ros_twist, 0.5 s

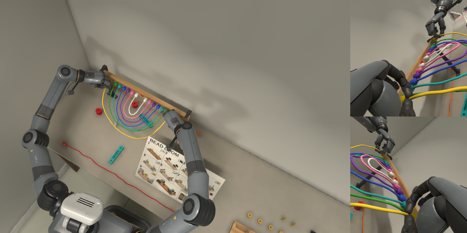R 644 -31 281, 43 33 -84, 43 74 51, 0, tips 17 37 108, 24 52 109, 6 45 63, -14 43 57. L 664 328 279, 31 -40 -86, -40 77 -50, 0, tips 17 -36 108, 24 -49 108, 6 -45 64, -14 -42 56. Base. Camera 93 -249 1465, 43 14 -89, 43 -90 7

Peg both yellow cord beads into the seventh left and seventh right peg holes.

right_twist: {linear: {x: 0.004, y: 0.002, z: -0.029}, angular: {x: 0.20, y: 0.01, z: -0.10}}
right_gripper: {position: 0.000}
right_thumb: {thumb_x: 0.000, thumb_y: 0.000, thumb_z: 0.000}
right_index: {index_x: 0.000, index_y: 0.000, index_z: 0.000}
right_middle: {middle_x: 0.000, middle_y: 0.000, middle_z: 0.000}
right_ring: {ring_x: 0.000, ring_y: 0.000, ring_z: 0.000}
left_twist: {linear: {x: 0.015, y: 0.000, z: -0.030}, angular: {x: -0.20, y: -0.16, z: 0.10}}
left_gripper: {position: 0.000}
left_thumb: {thumb_x: 0.000, thumb_y: 0.000, thumb_z: 0.000}
left_index: {index_x: 0.000, index_y: 0.000, index_z: 0.000}
left_middle: {middle_x: 0.000, middle_y: 0.000, middle_z: 0.000}
left_ring: {ring_x: 0.000, ring_y: 0.000, ring_z: 0.000}
cmd_vel: {linear: {x: 0.000, y: 0.000}, angular: {z: 0.000}}
